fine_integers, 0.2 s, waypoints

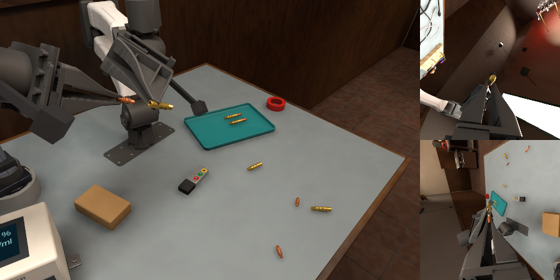R 285 85 320, 9 86 -50, 12 -51 -85, 5. L 290 152 288, 60 -79 13, 36 41 84, 9. Camera 584 -111 527, -46 64 -62, 79 62 5
28495,8538,31993,-20943,-710,-1682,540,29013,15176,28788,11802,8225,666,887

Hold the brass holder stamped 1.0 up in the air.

28443,8864,32125,-20895,-685,-1914,112,28536,14227,29119,11910,7985,703,442
